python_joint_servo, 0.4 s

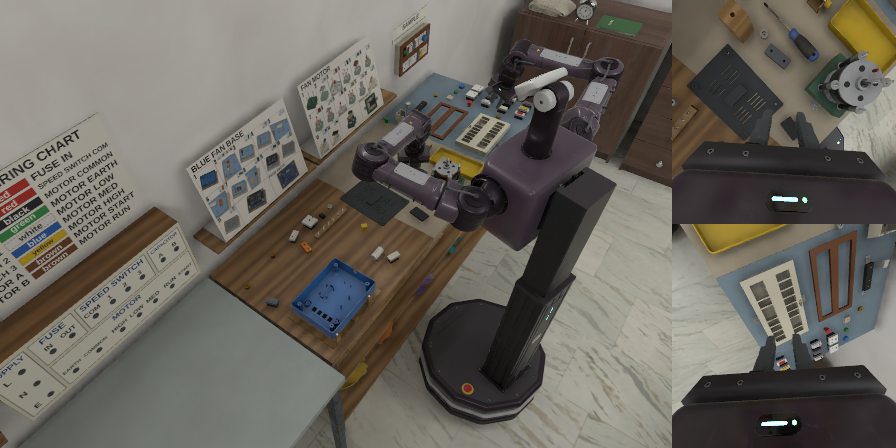R joints 128 74 -127 97 -75 -6 21, 516 -477 237, 30 -16 -94, 95 1 30, 24. L joints 103 27 -104 106 -65 -2 131, 492 15 195, 23 -20 -95, -63 -78 1, 34. Torso joints 761. Base. Camera -436 1002 1440, 54 -37 -76, -61 -79 -6
right.servo_j([2.236, 1.298, -2.219, 1.690, -1.317, -0.097, 0.364])
right.gripper.move(0.024)
left.servo_j([1.799, 0.464, -1.818, 1.845, -1.134, -0.040, 2.279])
left.gripper.move(0.034)
torso.move(0.761)
base.move(0.000, 0.000, 0.000)

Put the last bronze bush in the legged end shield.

right.servo_j([2.236, 1.298, -2.219, 1.689, -1.317, -0.097, 0.362])
left.servo_j([1.787, 0.733, -1.889, 1.926, -1.090, -0.147, 2.305])
